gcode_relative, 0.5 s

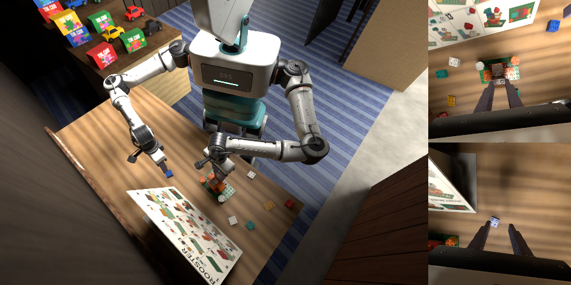R 448 -220 83, 0 0 -100, -46 -89 0, 51. L 411 59 107, 0 0 -100, -46 -89 0, 30. Base. Camera 749 195 938, -50 -22 -84, -34 94 -4

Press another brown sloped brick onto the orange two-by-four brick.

T2 G91 G1 X1.4 Y0.3 Z-18.1 A0.0 B0.0 C0.0 S21.0
